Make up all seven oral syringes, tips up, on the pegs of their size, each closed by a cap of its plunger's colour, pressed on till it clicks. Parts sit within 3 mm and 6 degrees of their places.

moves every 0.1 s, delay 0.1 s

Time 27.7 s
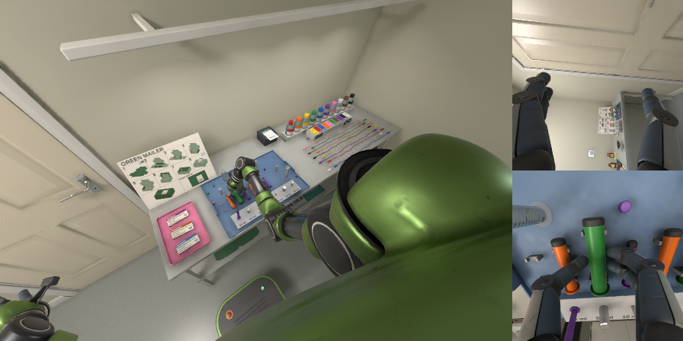C551 R474715377500600500583500556024t500479646i512520647m488520647e524649309 L341627257408500538500600500126t500575645i512426647m488426647e459657208 E467552

Rt500501500i500495500m500495500
Rt500502499i500499499m500499499
Rt500509496i500494497m500494497
Rt500517493i500489496m500489496
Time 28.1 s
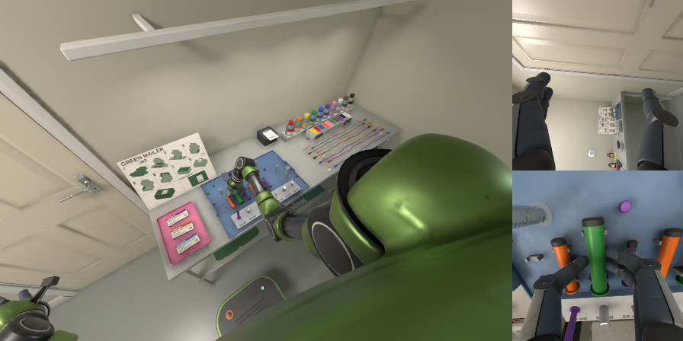C551 R474715377500600500583500556022t500480646i512519647m488518647e524649309 L341627257408500538500600500126t500575645i512426647m488426647e459657208 E467552

Rt500521491i500485495m500485495
R501495499502500502500t500519492
R501489499504499505500
R502483499508498509500i500485494
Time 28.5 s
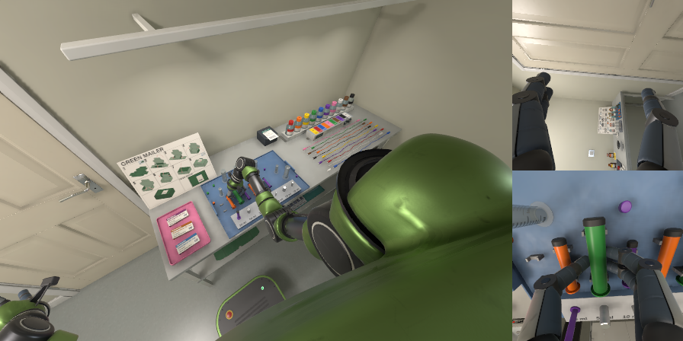C551 R474715377499600501583500556019t500482645i512518647m488518646e525649309 L341627257408500538500600500126t500575645i512426647m488426647e459657208 E467552

R502479498511497512500m500485494
R503477496514496514500
R503476495516496515500
R504476495516496516500
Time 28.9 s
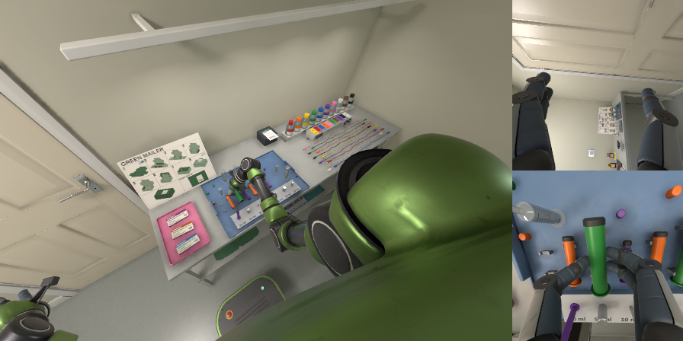C551 R474708377485598513580504559018t500482645i512518646m488518646e529653302 L341627257408500538500600500126t500575645i512426647m488426647e459657208 E467552

R504476495516496516500
R505477494516496516500
R506477492516496516500
R508479490516496516500
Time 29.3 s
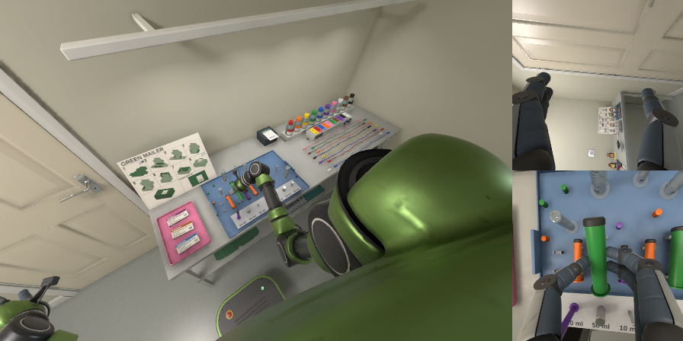C551 R474700376467590530577507564018t500482645i512518646m488518646e534656291 L341627257408500538500600500126t500575645i512426647m488426647e459657208 E467552

R509479489517495516500
R510482487517495516500
R511484485517496516500
R512487483516496517500
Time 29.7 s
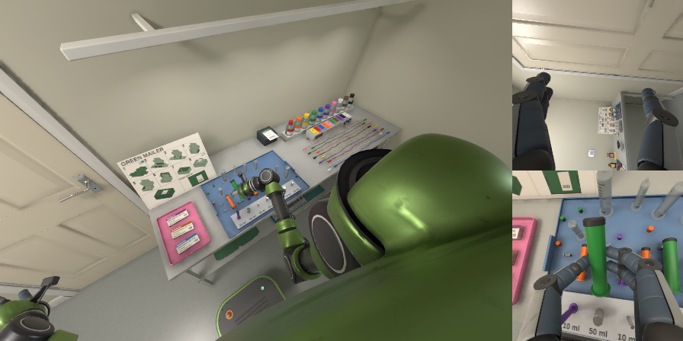C551 R477693373450575543572508569018t500482645i512518646m488518646e539658279 L341627257408500538500600500126t500575645i512426647m488426647e459657208 E467552

R514489482516496517500
R515493481516496516500
R515496480516496516500
R515499479516496516500
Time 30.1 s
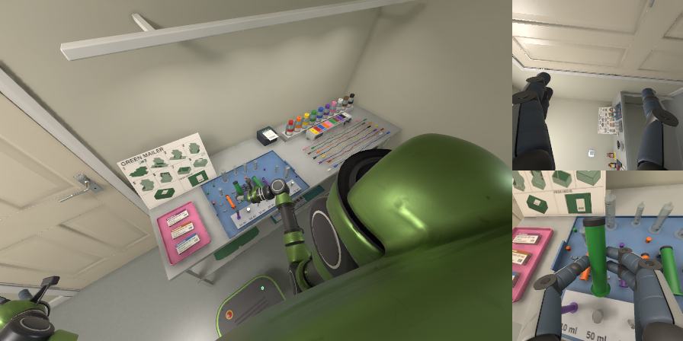C551 R481690367436555553567508574018t500482645i512518646m488518646e542658267 L341627257408500538500600500126t500575645i512426647m488426647e458657208 E467552

R515500479516495516500
R515501479517496516500
R515501479517496516500
R515502479517496517500
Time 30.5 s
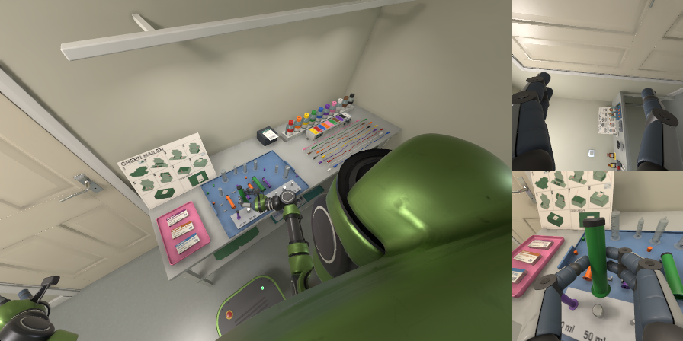C551 R485689361425532557562505578018t500482645i512518646m488518646e541657259 L341627257408500538500600500126t500575645i512426647m488426647e458657208 E467552

R515501480516496516500
R515502480515496515500
R514502482513497513500
R511504487509498509500
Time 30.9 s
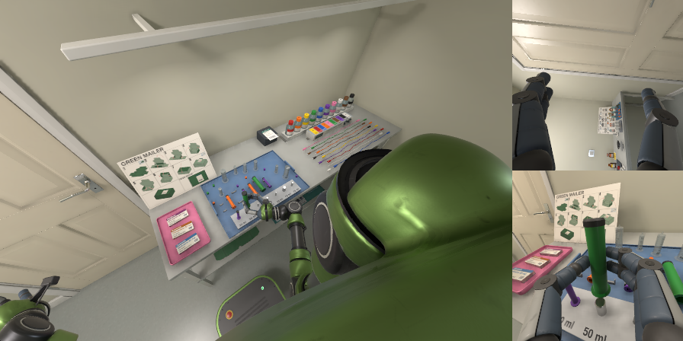C551 R490690354419508557558502582018t500482645i512518646m488518646e540656256 L341627257408500538500600500126t500575645i512426647m488426647e458657208 E467552

R506505492
Rt500517493
R501503498
hold
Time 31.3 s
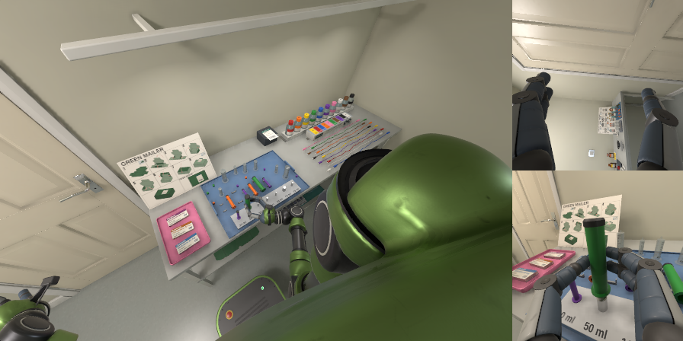C551 R492691352418499557557500582018t500482645i512518646m488518646e539656256 L341627257408500538500600500126t500575645i512426647m488426647e458657208 E467552

R501501500
R500501500
hold
R500500499
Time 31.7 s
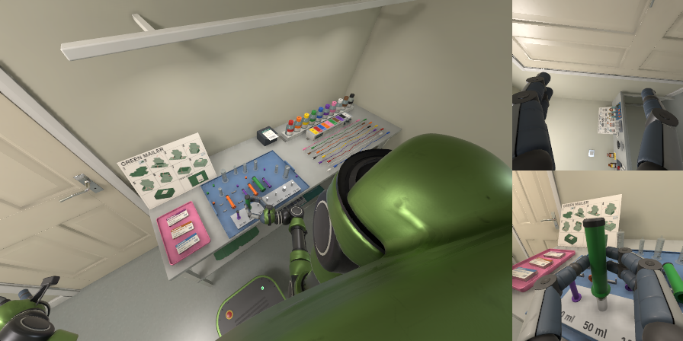C551 R492691352418500557557500582018t500482645i512518646m488518646e539656257 L341627257408500538500600500126t500575645i512426647m488426647e458657208 E467552

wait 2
R501502499501500501500
R502506498501500502500
R502509499501500502500
R501510499
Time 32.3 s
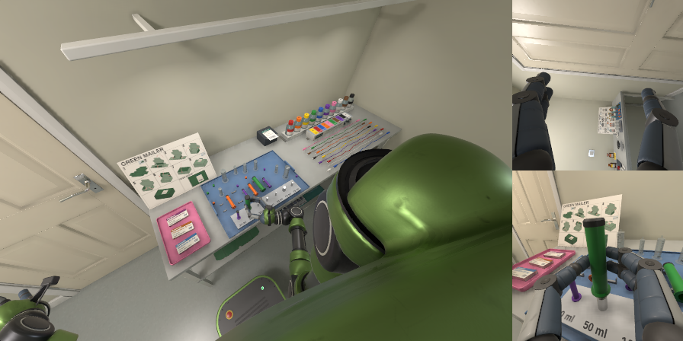C551 R492692352418499557557500582018t500482645i512518646m488518646e539657257 L341627257408500538500600500126t500575645i512426647m488426647e458657209 E467552

R501511500
R500513499
R501517499
R501520499
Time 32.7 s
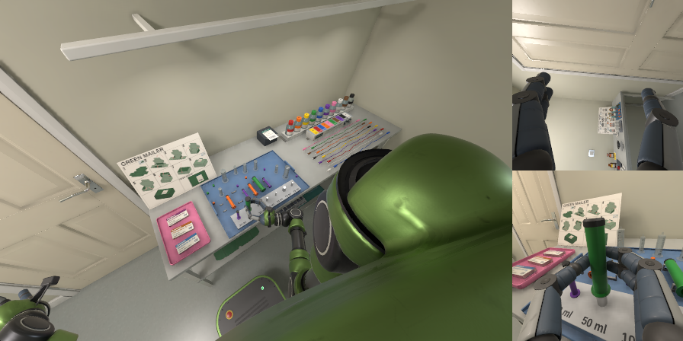C551 R492696352418497557557500582018t500482645i512518646m488518646e539657259 L341627257408500538500600500126t500575645i512426647m488426647e458657208 E467552

R501520499
R500518499
R500512499
hold
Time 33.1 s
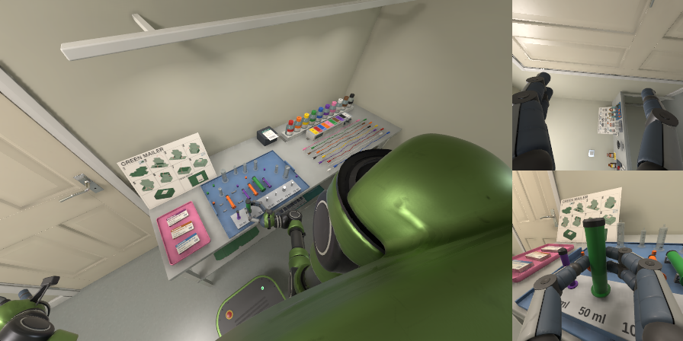C551 R492703352418497557557500582018t500482645i512518646m488518646e539657263 L341627257408500538500600500126t500575645i512426647m488426647e458657208 E467552

hold
hold
hold
hold
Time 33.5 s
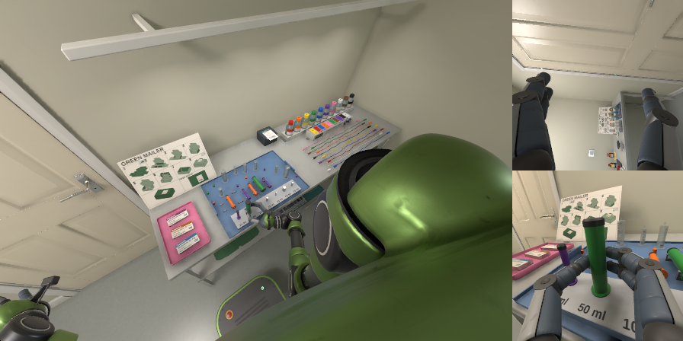C551 R492704352418497557557500582018t500482645i512518646m488518646e540657264 L341627257408500538500600500126t500575645i512426647m488426647e458657209 E467552

R501500500t500508497i500492497m500492497
R501499500t500501500i500499500m500499500
Rt500499500i500502500m500501500
R500498499t500498500i500503500m500503500
R500496499498500498500t500497500i500504500m500504500
R500492499496501496500t500493500i500506500m500507500
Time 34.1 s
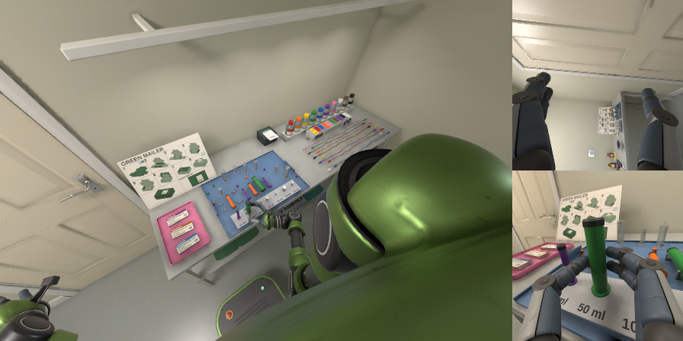C551 R492704352418498557557500582023t500480645i512520646m488520647e540657263 L341627257408500538500600500126t500575645i512426647m488426647e458657208 E467552

R500484499492502492500i500506500
R500474499489503489500
R500463499486504486500t500498500
R501457499484504484500
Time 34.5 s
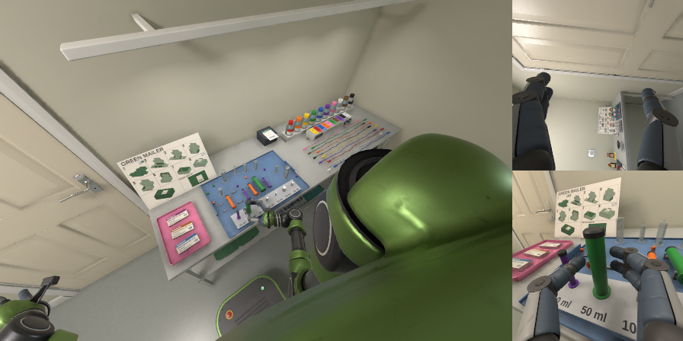C551 R492700352419508558558502581035t500473645i512526646m488526647e539657257 L341627257408500538500600500126t500575645i512426647m488426647e458657208 E467552

R501453500484505484500
R502454503484505484500
R504461514484505484500
R507469526484504484500
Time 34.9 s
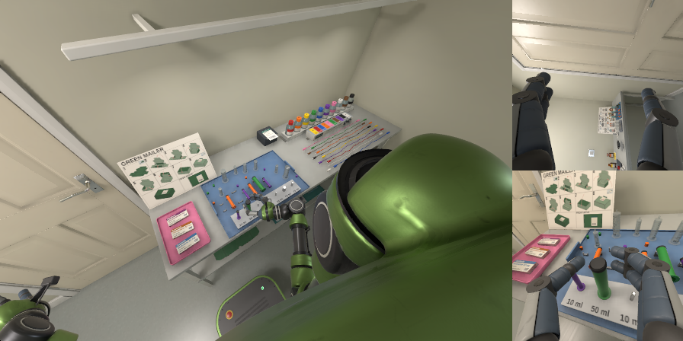C551 R492686352426533558563505578037t500473645i512527646m488527647e539655249 L341627257408500538500600500126t500575645i512426647m488426647e458657209 E467552

R510479536483504484500
R511486541483505484500
R512491543483505484500
R511494543484505484500
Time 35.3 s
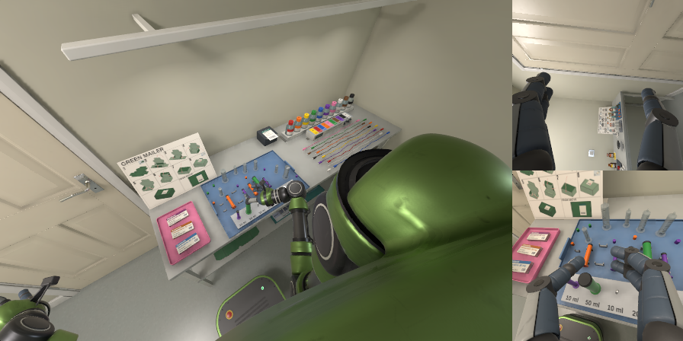C551 R495678362437557552568508573037t500473645i512527646m488527647e540657260 L341627257408500538500600500126t500575645i512426647m488426647e458657209 E467552

R511496543484504484500
R511498543484505484500
R511503542483504483500
R511508541483505483500
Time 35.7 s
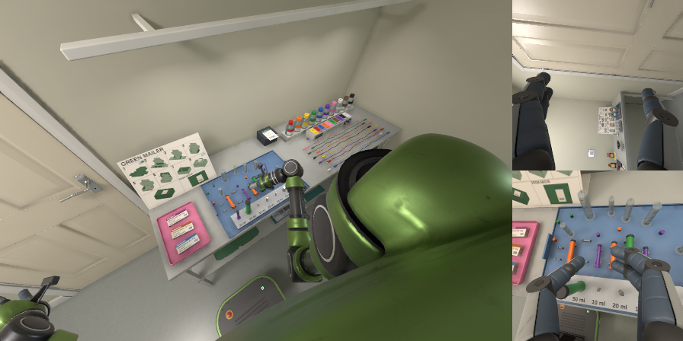C551 R499678376451576543573508568037t500473645i512527646m488527647e541658281 L341627257408500538500600500126t500575645i512426647m488426647e458657208 E467552

R510514539484504483500
R509520536484504484500
R507527530484504484500
R506532525484505483500
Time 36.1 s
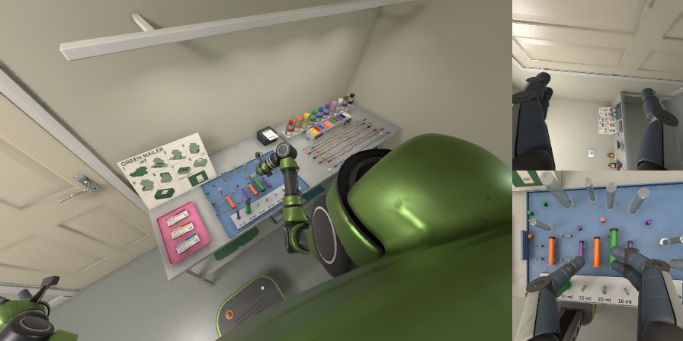C551 R502682389469591528577507563037t500473645i512527646m488527647e539654301 L341627257408500539500600500126t500575645i512426647m488426647e459657208 E467552

R504537519484505483500
R503539514484504483500
R501541509485504485500
R500540505488503487500
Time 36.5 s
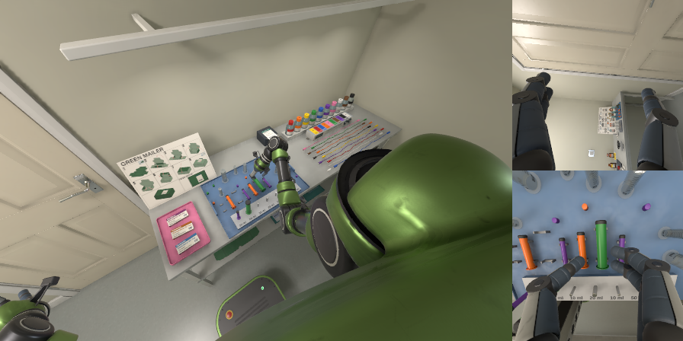C551 R504694396488599511581503558037t500473645i512527646m488527647e536648315 L341627257408500538500600500126t500575645i512426647m488426647e459657208 E467552

R500532502492502492500
R500521500
R501511499
hold
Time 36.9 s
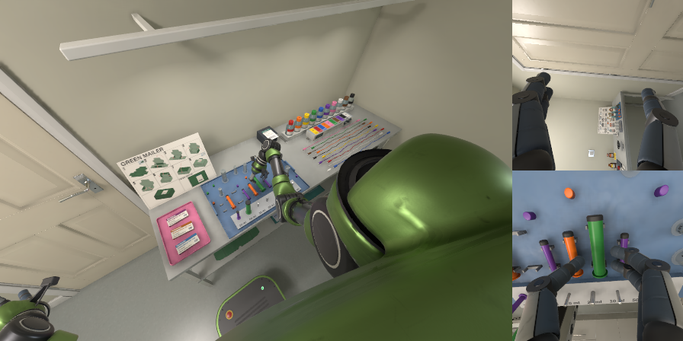C551 R505706397500600500583501556037t500473645i512527646m488527647e533643322 L341627257408500538500600500126t500575645i512426647m488426647e459657208 E467552

hold
R500500499
L500500499
hold
hold
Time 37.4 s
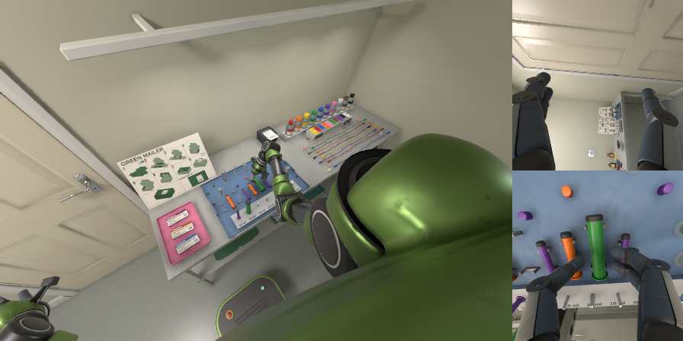C551 R505708398500600500583501556037t500473645i512527646m488527647e533643323 L341627257408500538500600500126t500575645i512426647m488426647e459657208 E467552

hold
R500502499t500503500i500497500m500497500
R500505499500500499500t500515496i500488497m500488497
R500510500t500505499i500496499m500495499
R500513500t500516494i500486496m500486496
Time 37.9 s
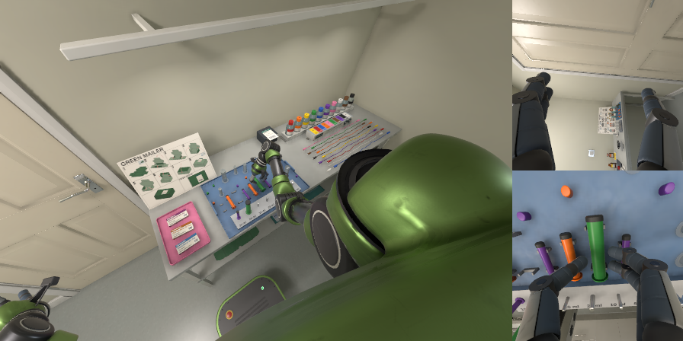C551 R505709398500600500583500556023t500480644i512521645m488521645e533643323 L341627257408500538500600500126t500575645i512426647m488426647e459657208 E467552

R500516499t500493503i500504502m500505502
R500516498t500492503m500506502
R501512499
R501507499
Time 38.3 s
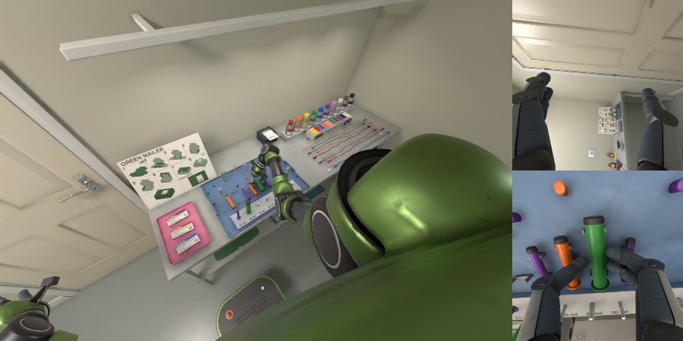C551 R505714398500600499583500556027t500477645i512521646m488522646e533643324 L341627257408500538500600500126t500575645i512426647m488426647e459657208 E467552

R500503499i500502500
R500501499
hold
hold
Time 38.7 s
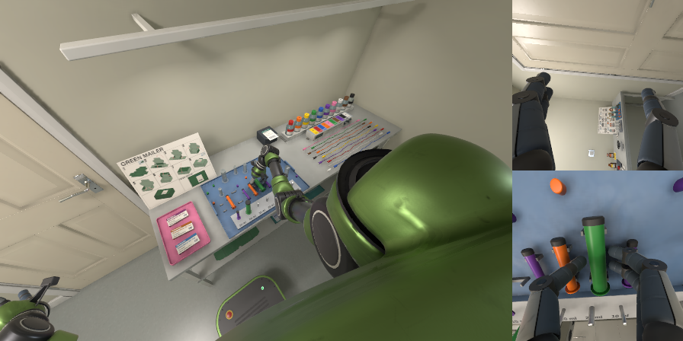C551 R505716398500600500583500556031t500475646i512524647m488524647e533642324 L341627257408500538500600500126t500575645i512426647m488426647e459657208 E467552

hold
Rt500505500i500495500m500495500
hold
Rt500505500i500495500m500495500
Rt500505500i500495500m500495500
Rt500501500i500495500m500495500
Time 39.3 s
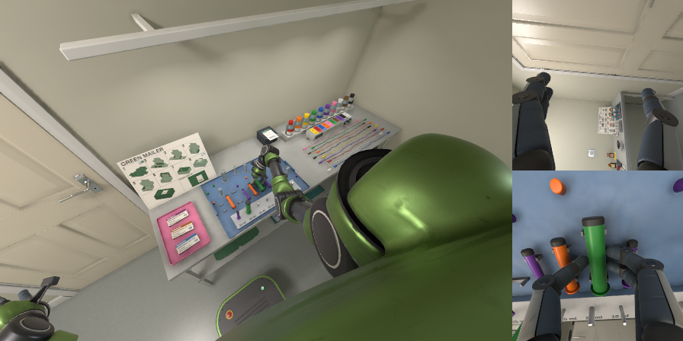C551 R505716398500600500583500556023t500479646i512520647m488520647e533642324 L341627257408500538500600500126t500575645i512426647m488426647e459657208 E467552

Rt500504499i500497499m500497499
Rt500511496i500493497m500492497
Rt500519492i500488495m500488495
R500497499502500501500t500520491i500486494m500486494
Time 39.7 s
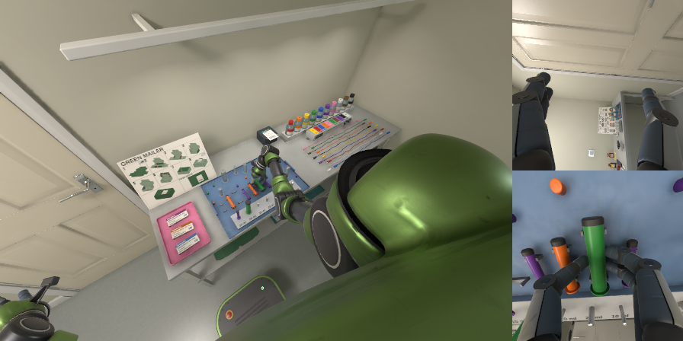C551 R505716398500600500583500556020t500480646i512518647m488518647e533642324 L341627257408500538500600500126t500575645i512426647m488426647e459657208 E467552

R500492499504500503500i500485494m500485494
R501485498508500505500
R502478497512500508500m500484494
R503472496516500511500
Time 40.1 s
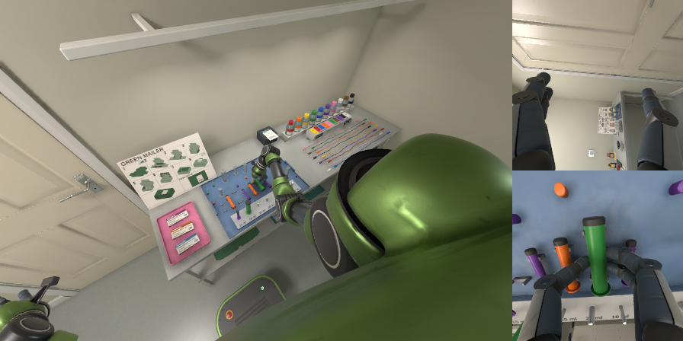C551 R505714398498600503583500556018t500482645i512518646m488518647e533644321 L341627257408500538500600500126t500575645i512426647m488426647e459657208 E467552

R505469496519500513500
R506469495520500513500
R509470494521500514500
R511472493521500514500
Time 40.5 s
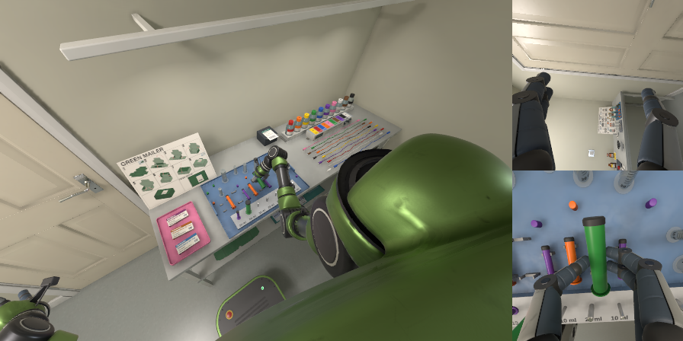C551 R506704398485596523583500556018t500482645i512518646m488518647e537651309 L341627257408500538500600500126t500575645i512426647m488426647e459657208 E467552

R515474493521500514500
R518476492521500514500
R521479491521500514500
R524483490521500514500
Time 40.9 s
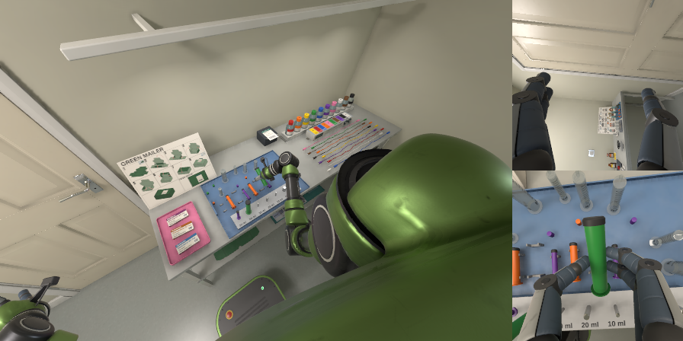C551 R510695396470584545583500556018t500482645i512518646m488518647e541655295 L341627257408500538500600500126t500575645i512426647m488426647e459657208 E467552

R527487490521500514500
R529491489521500514500
R530495489521500514500
R530498489521500514500
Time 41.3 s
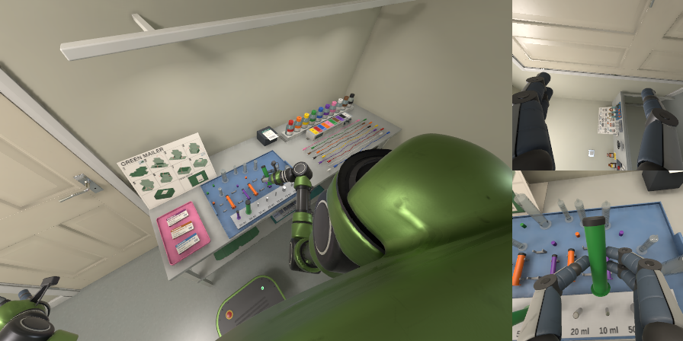C551 R518690394458566563583500556018t500482645i512518646m488518647e542657283 L341627257408500538500600500126t500575645i512426647m488426647e458657208 E467552

R530500489521500514500
R530501489521501514500
R530502489521501514500
R530502489521501514500
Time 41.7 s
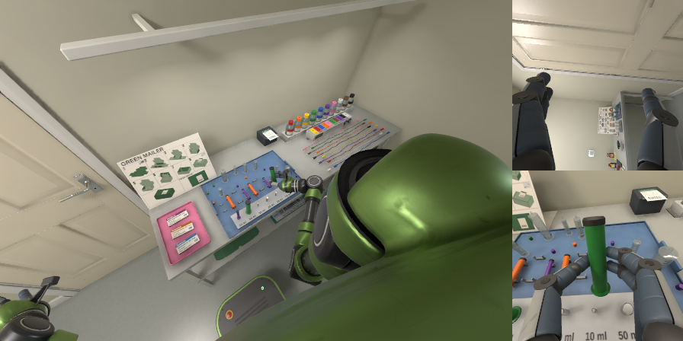C551 R527689391449542575583500556018t500482645i512518646m488518647e542658277 L341627257408500538500600500126t500575645i512426647m488426647e458657208 E467552

R530502489522500514500
R530502490520500513500
R530501490518500511500
R525502492513500508500
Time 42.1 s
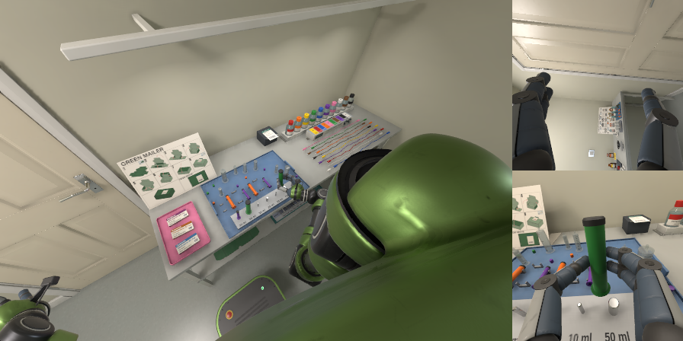C551 R537690388445514582583500556018t500482645i512518646m488518647e543658278 L341627257408500539500600500126t500575645i512426647m488426647e458657208 E467552

R515504494508500505500
R507505497
Rt500517493i500484494
R500502499
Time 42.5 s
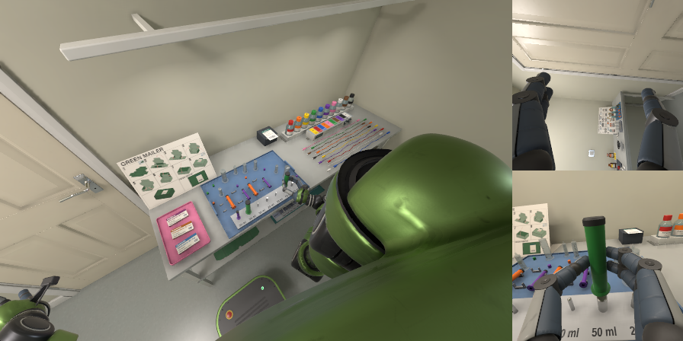C551 R543691386444500583583500556018t500482645i512518646m488518647e546657282 L341627257408500538500600500126t500575645i512426647m488426647e458657208 E467552

R500501499
hold
hold
hold
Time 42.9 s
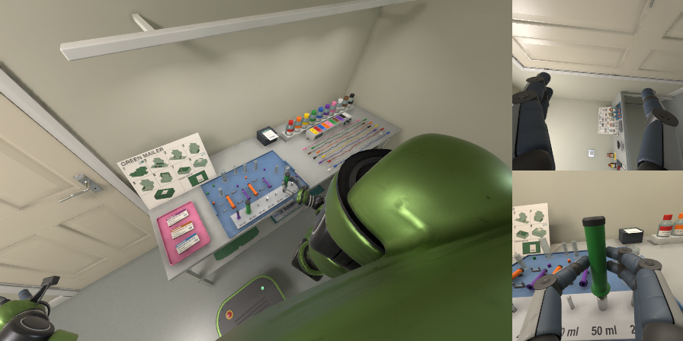C551 R543691386444500583583500556018t500482645i512518646m488518647e546657282 L341627257408500538500600500126t500575645i512426647m488426647e458657208 E467552

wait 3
R500503499
R501506499
R501509499499500500500
R501510499
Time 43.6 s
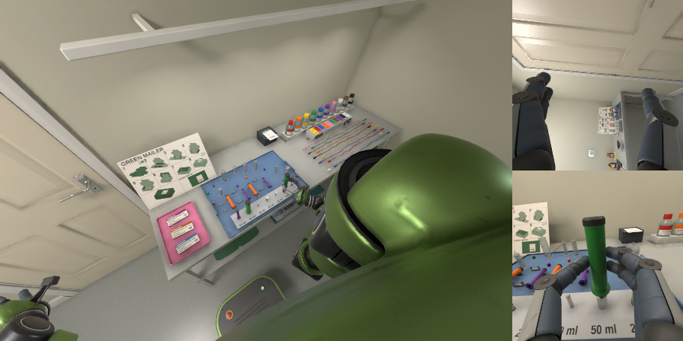C551 R543693386444500583583500556018t500482645i512518646m488518647e547657283 L341627257408500538500600500126t500575645i512426647m488426647e458657208 E467552

R500512499
R500514499
R500517499
R500520499
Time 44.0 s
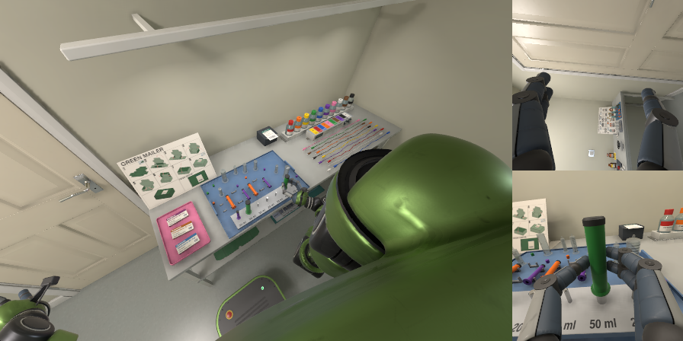C551 R543697386444501583583500556018t500482645i512518646m488518647e548657284 L341627257408500538500600500126t500575645i512426647m488426647e458657208 E467552

R500520499
R500518499
R500511499
hold
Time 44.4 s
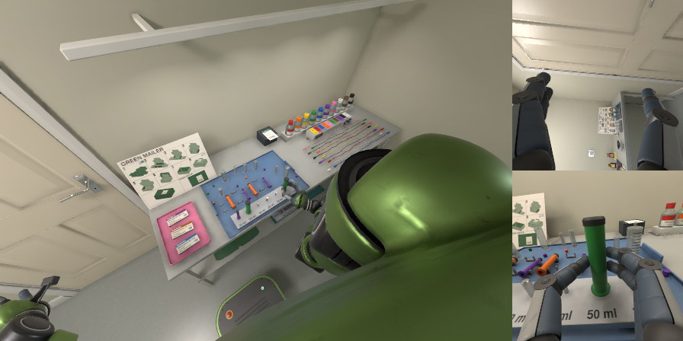C551 R543704386444500583583500556018t500482645i512518646m488518647e550656288 L341627257408500538500600500126t500575645i512426647m488426647e458657208 E467552

hold
hold
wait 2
R501499499t500508497i500492497m500491497
Rt500501500i500499500m500500501
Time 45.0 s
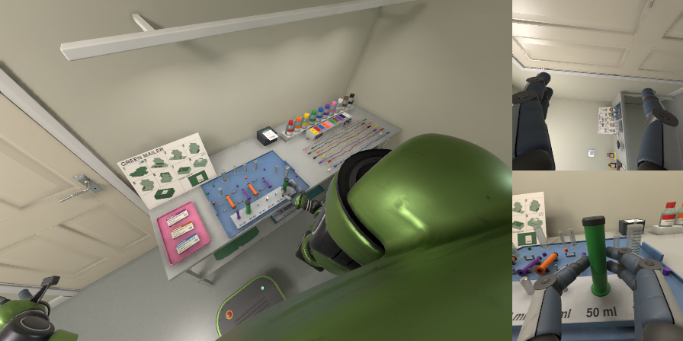C551 R543704386444501583583500556019t500481645i512518646m488518647e551656289 L341627257408500538500600500126t500575645i512426647m488426647e458657208 E467552

Rt500499500i500502500m500502500
R500498499t500498500i500503500m500503500
R500496499498500498500t500497500i500504500m500504500
R500492499495500496500t500493500i500507500m500507500
R500483499491500493500t500493500
R500472499487500491500i500504500
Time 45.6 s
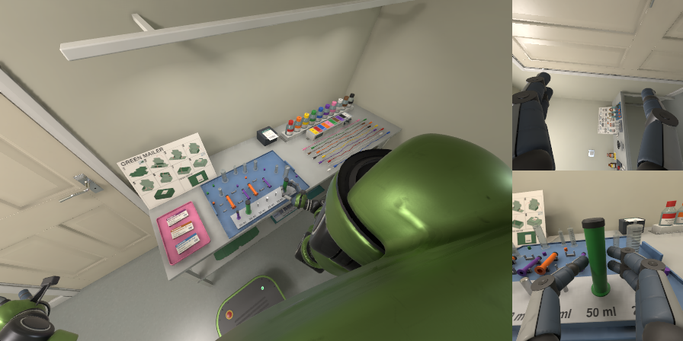C551 R543703386444504583583500556028t500477645i512523647m488523647e549656287 L341627257408500538500600500126t500575645i512426647m488426647e458657208 E467552

R500457499484500489500
R498445499482500488500
R490440497482501488500
R480441495482501488500
